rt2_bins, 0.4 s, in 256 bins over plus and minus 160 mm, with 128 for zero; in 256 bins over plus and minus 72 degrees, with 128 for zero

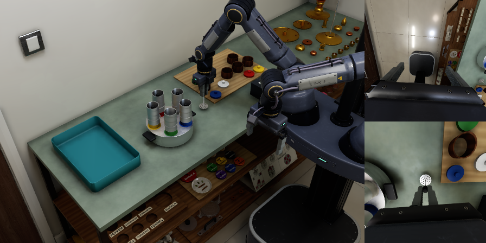R 191 -569 892, 0 0 -100, -100 -5 0, 12. L 445 -33 1129, 0 0 -100, 0 -100 0, 110. Base. Camera 1230 483 2011, -49 -57 -66, -75 66 -2

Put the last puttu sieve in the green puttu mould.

0 131 129 193 128 128 128 255 128 128 128 128 128 128 0 128 128 128
